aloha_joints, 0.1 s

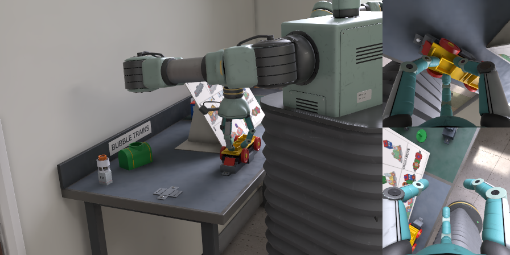R joints 101 64 -92 134 -143 106 17, 459 -300 199, 46 -8 -89, -84 -37 -40, 74, tips 0 -45 147, 39 22 147, -39 22 146. L joints 84 31 -96 132 -134 105 68, 349 102 68, 2 1 -100, 100 -1 2, 31, tips 0 24 146, 20 -11 145, -21 -12 146. Torso joints 339. Base. Camera -795 970 566, 81 -51 -29, -55 -83 -7
[1.474, 0.540, -1.681, 2.304, -2.341, 1.838, 1.185, 0.22, 0.000, 0.024, 0.146, 0.020, -0.011, 0.145, -0.021, -0.012, 0.146, 1.758, 1.114, -1.611, 2.341, -2.488, 1.850, 0.290, 0.52, 0.000, -0.045, 0.147, 0.039, 0.022, 0.147, -0.039, 0.022, 0.146, 0.339, 0.000, 0.000, 0.000]

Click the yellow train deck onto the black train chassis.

[1.454, 0.551, -1.682, 2.288, -2.337, 1.816, 1.169, 0.11, 0.000, 0.010, 0.140, 0.007, -0.002, 0.139, -0.004, 0.000, 0.137, 1.758, 1.114, -1.611, 2.342, -2.488, 1.850, 0.290, 0.52, 0.000, -0.045, 0.147, 0.039, 0.023, 0.147, -0.039, 0.023, 0.146, 0.339, 0.000, 0.000, 0.000]
